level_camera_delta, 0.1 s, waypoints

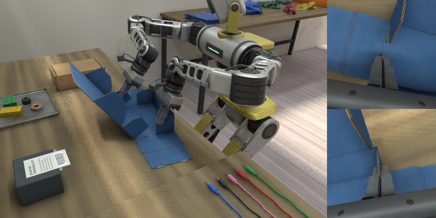R -172 540 1017, -57 79 -23, -37 0 93, 2. L -5 543 833, -31 94 -13, -40 0 91, 2. Base. Camera 607, 1 51 86, 100 -1 0

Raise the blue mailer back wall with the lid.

R513512505493499518498 L502507501500500498498 B500500500
